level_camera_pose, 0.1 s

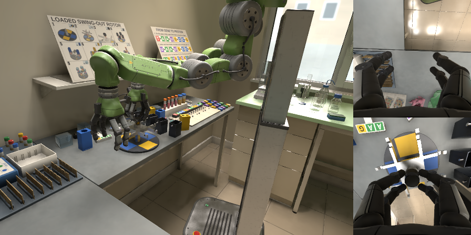R -161 392 993, 1 100 0, 73 -1 68, 27, tips 18 -22 147, 18 21 146, -18 21 147, -18 -22 147. L -198 341 656, 0 100 0, 82 0 -57, 87, tips 18 52 147, 18 -51 146, -18 -51 147, -18 51 147. Base. Camera 527, 2 35 94, 100 -7 0
R460598498501600500573499568027t500500500i500500500m500500500r500500500 L451585414500600500582500443087t500500500i500500500m500500500r500500500 B500500500

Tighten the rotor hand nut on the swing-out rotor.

Rt499499501m500500501 L451585414500600500582500443088m500499500
